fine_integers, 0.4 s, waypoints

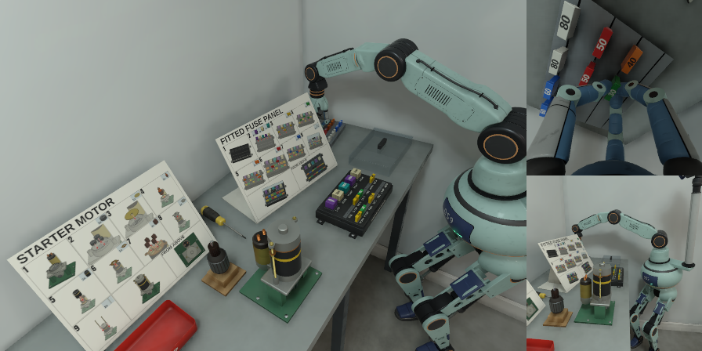R 345 -555 42, 0 0 -100, 79 -61 0, 1, tips 0 -11 145, 5 6 144, -5 6 144. Base. Camera 687 688 774, -5 -80 -60, -99 14 -10
34547,-55502,4200,-28131,-13887,32,131,0,-1100,14541,494,570,14404,-483,563,14409,0,0,0

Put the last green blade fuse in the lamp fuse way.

34148,-54291,9180,-28129,-13888,33,4209,0,2227,11999,-2881,-1640,10605,2811,-1648,10711,13,0,2
